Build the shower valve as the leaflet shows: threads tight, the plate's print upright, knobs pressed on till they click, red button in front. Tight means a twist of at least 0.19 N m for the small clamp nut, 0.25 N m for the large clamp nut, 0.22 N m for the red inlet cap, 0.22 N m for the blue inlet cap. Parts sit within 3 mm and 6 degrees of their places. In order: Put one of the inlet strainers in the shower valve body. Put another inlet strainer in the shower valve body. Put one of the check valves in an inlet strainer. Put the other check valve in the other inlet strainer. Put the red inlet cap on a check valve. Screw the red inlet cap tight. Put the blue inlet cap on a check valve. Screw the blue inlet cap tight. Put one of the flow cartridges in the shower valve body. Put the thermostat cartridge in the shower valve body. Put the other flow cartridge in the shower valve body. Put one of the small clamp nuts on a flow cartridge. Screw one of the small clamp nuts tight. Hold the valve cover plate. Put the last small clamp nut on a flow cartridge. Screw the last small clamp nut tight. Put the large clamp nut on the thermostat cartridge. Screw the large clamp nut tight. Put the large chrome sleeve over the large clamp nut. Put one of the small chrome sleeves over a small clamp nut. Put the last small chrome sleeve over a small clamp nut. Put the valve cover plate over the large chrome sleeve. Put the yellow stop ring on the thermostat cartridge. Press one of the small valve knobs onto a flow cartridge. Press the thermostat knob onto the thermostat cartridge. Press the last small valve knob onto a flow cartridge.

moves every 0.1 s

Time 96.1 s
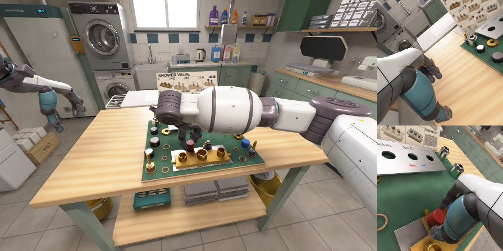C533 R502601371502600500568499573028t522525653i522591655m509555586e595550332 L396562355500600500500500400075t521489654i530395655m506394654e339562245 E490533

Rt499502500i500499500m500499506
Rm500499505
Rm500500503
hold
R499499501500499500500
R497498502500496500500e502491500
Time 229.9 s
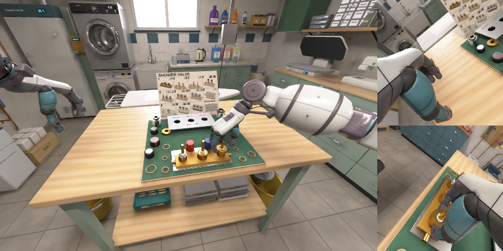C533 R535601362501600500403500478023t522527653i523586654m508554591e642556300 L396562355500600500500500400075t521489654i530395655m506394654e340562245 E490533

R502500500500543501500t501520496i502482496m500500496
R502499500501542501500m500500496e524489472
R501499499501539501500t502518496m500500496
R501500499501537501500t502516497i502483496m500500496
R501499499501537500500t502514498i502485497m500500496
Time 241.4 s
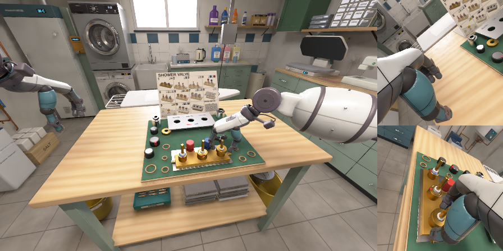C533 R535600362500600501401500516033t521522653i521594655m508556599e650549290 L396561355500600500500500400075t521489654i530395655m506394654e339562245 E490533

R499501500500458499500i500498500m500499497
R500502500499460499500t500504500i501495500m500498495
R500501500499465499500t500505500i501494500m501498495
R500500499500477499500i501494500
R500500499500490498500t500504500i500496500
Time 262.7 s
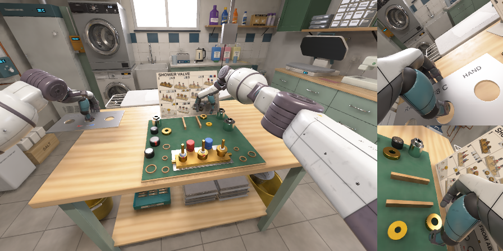C533 R525601452500600500406500533041t522515653i521600655m509554593e571549338 L380585403497598518517518403050t522478653i530407655m505407655e352571264 E490533

hold
R500499500
hold
R500501500
R499508501
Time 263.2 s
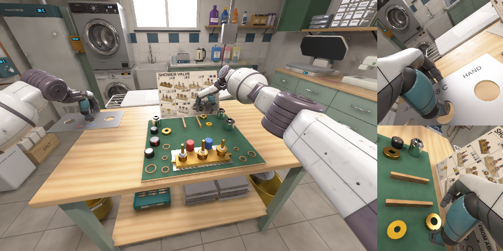C533 R525601452500600500406500533041t522515653i521600655m509554593e571549338 L380585403497598518517518403050t522478653i530407655m505407655e352571264 E490533

R498517502500500499500
R498518502
R498515501
R500511500
R501509499
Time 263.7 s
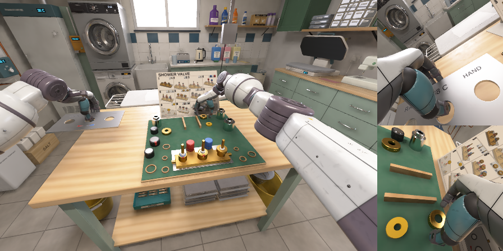C533 R524609453500600500406500533041t522515653i521600655m509554593e567553338 L380585403497598518517518403050t522478653i530407655m505407655e352571264 E490533

R501505499
hold
R500502500
hold
hold
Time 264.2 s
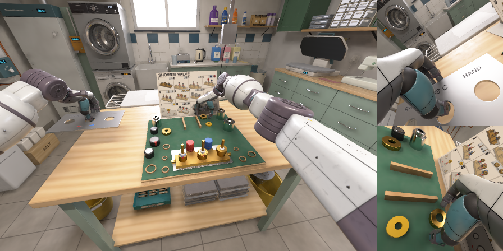C533 R524610453500600500406500533041t522515653i521600655m509554593e567553338 L380585403497598518517518403050t522478653i530407655m505407655e352571264 E490533

R500501500
R500500500t500504500i500498500
Rt500507500i500495500 Lt500486498m501504499
Rt499510500i500491500
Rt500511500i501489500
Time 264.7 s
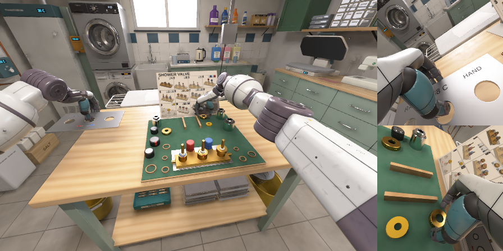C533 R524610453500600500406500533031t521523653i521595655m509554593e567553338 L380585403497598518517518403050t522478653i530407655m506407655e352571264 E490533

Rt500510500i501488500
Rt500501500i500498500m500500499
Rt501507498i501492498m500500497
Rt501515496i502484496m500499496
Rt502519495i503480495m500500496
Rm500500496
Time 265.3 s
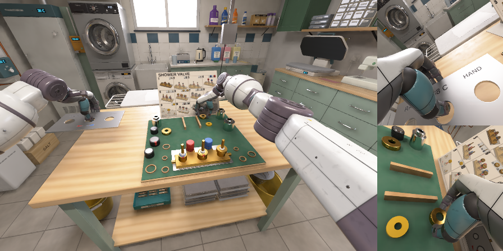C533 R524610453500600500406500533021t522530653i522589654m509554589e567553338 L380585403497598518517518403050t522478653i530407655m506407655e352571264 E490533

Rt501520495i503479495m500500496
Rm500500496
Rm500500496
R500498499m500500496
R500490498500499500500
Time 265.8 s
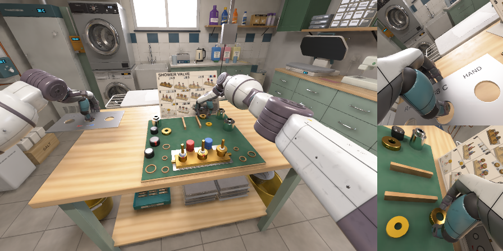C533 R524610453500600500406500533021t521530653i522589654m509554583e567553338 L380585403497598518517518403050t522478653i530407655m506407655e352571264 E490533

R499480496500498500500m500500496
R496473486500495500500
R493472475500493500500e542493492
R491474464500492501500m500502499e550496490
R488477456500491501500e548498489
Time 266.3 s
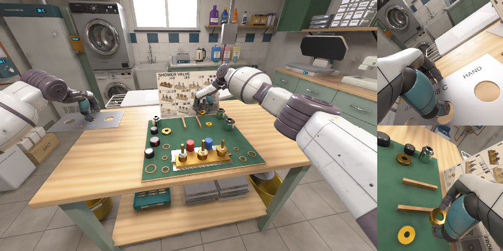C533 R521597443501600501403501524021t521530653i522589654m509555579e584550335 L380585403497598518517518403050t522478653i530407655m506407655e352571264 E490533

R486482452499490501500e541500488
R485484451499490501500e535501488
R485486450499490501500e530500489
R485487450498490501500e525501489
R485488450498489501500e521500490
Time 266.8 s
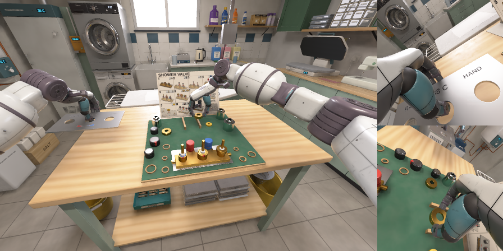C533 R513589417501600502400501506022t521530653i522589654m509556579e603550329 L380585403497598518517518403050t522478653i530407655m506407655e352571264 E490533

R485490449498489501500e519500491
R484490449498490501500e516501492
R484491449498490501500e513502493
R484492449498490501500e513499493
R485493449499490501500
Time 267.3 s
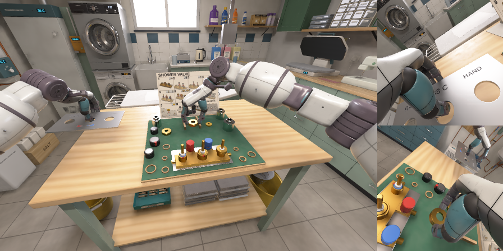C533 R504584389501600501401501487022t521530653i522589654m509556579e613549324 L380585403497598518517518403050t522478653i530407655m506407655e352571264 E490533

R485492449499490500500
R484492449498490500500
R485494451498490501500e503500498
R486495453499490501500e503498498
R488495462499492501500e500499500
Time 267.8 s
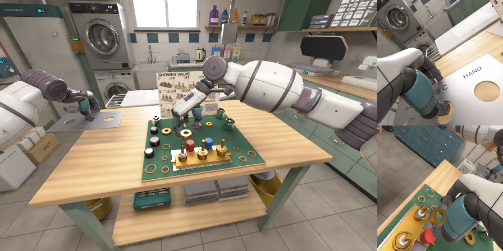C533 R497581362500600501405501469022t521530653i522589654m509556579e616549322 L380585403497598518517518403050t522478653i530407655m506407655e352571264 E490533

R491497472498495500500e498502501
R495499485498497500500e498502501
R498499495e500499500
hold
hold
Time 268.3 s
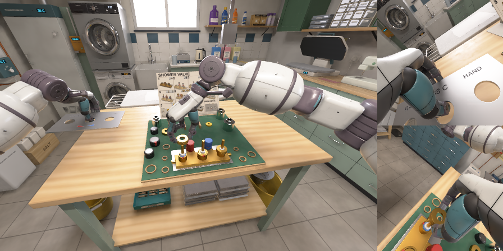C533 R494580355500600500407500464022t521530653i522589654m509556579e616549322 L380585403497598518517518403050t522478653i530407655m506407655e352571264 E490533

R499506501
R499512502
R499512502
R500509501
R500511499
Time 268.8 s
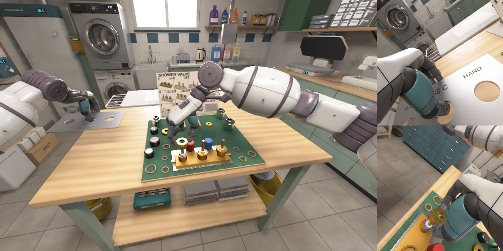C533 R494585355500600499407500464022t521530653i522589654m509556579e616551322 L380585403497598518517518403050t522478653i530407655m506407655e352571264 E490533

R500515499
R501519500
R501521500e502508498
R500519499e503506498
R500516499e503504498
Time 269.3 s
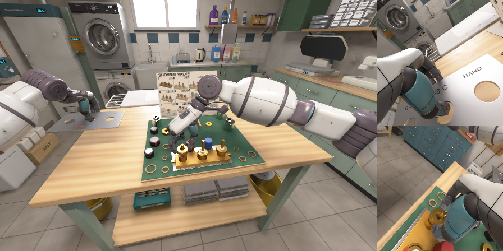C533 R494595355500600499407500464022t521530653i522589654m509556579e616555321 L380585403497598518517518403050t522478653i530407655m506407655e351571264 E490533

R500513499e502506498
R500509500t503520496e500506499
R500505500e501503499
hold
hold
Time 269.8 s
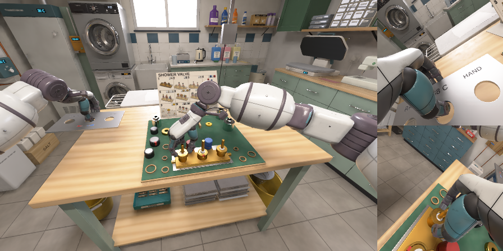C533 R494599356500600500407500464022t522530653i522588654m509556579e617557321 L380585403497598518517518403050t522478653i530407655m506407655e352571264 E490533

hold
hold
R500501499500518500500
R500501499500536500500
R501500499501540501500e526487484
R501500499501538501500
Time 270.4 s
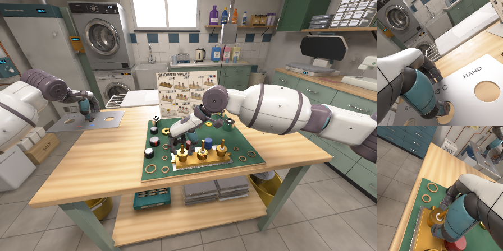C533 R494599356501600500401501511022t522530653i522588654m509556579e623554317 L380585403497598518517518403050t522478653i530407655m506407655e351571264 E490533

R500500499500537501500
R500500499500537501500e508502494
R500500499501537501500
R500500499501537501500
R500500499500539500500
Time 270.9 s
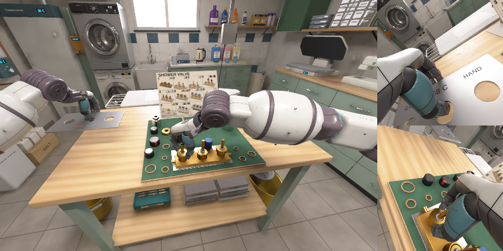C533 R494599355500600499431501572022t522530653i522588654m509556579e626554315 L380585403497598518517518403050t522478653i530407655m506407655e351571264 E490533

R499500499500541500500e480501514
R499500499501545500500
R499500500501548499500e460502525
R499501500500549499500
R499501500500549498500t502517496i502484497e448503527
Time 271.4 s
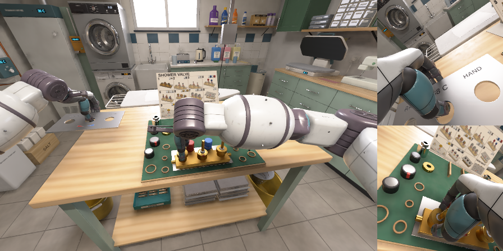C533 R494600355498600499511501599022t522529653i522588654m509556579e610556325 L380585403497598518517518403050t522478653i530407655m506407655e352571264 E490533

R499501500500542498500t501507499i501494499e452490523
R499501500500531498500t500499500i500501500e463478517
Re483478508
R500500500500498498500i500501500e500484501
R501500500500478499500t501499500e521486492
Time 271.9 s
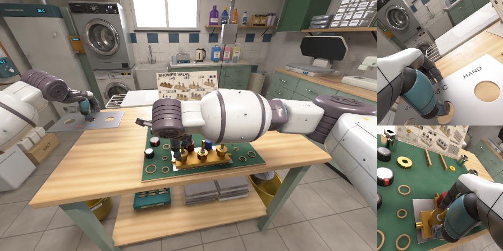C533 R493600355500600500538500592025t521527653i522590654m509556579e597549331 L380585403497598518517518403050t522478653i530407655m506407655e352571264 E490533

R501500500500462500500t501498500i500502500
R501499499500453500500t500496500i499504500e549504477
R502498499501449501500t500496500
R502499500501450502500i500501500e546502472
R501499500500454502500m500499502
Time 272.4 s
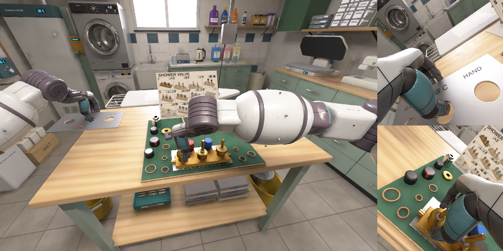C533 R494600355502600500453501588032t522523653i522594654m509556579e619547320 L380585403497598518517518403050t522478653i530407655m506407655e351571264 E490533

R500499500500457502500t500498500m500499506
R500498500500461502500m500499506
R501499500499464502500m500500503e512498491
R501501501499465502500m500500503
R501501501500465501500m500500503
